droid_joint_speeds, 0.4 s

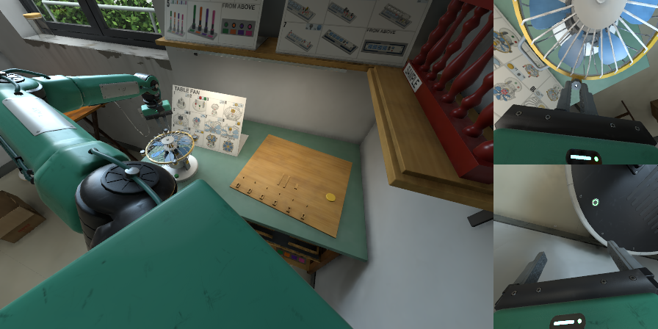R joints -52 11 -5 79 8 -26 44, -81 -305 435, 0 1 -100, 64 77 1, 110. L joints 65 106 -86 81 -81 72 -133, 300 816 958, 0 1 -100, -95 30 0, 15. Torso joints 681. Base. Head 46 49. Camera 104 59 1470, 46 47 -75, 72 -70 0

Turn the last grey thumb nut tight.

[0.00, 0.00, 0.00, 0.00, 0.00, 0.00, 0.00, 0.00, 0.08, 0.00, -0.05, 0.00, -0.02, 0.03, -0.54, 1.00, 0.000, 0.000, 0.000, 0.000, 0.00, 0.00]
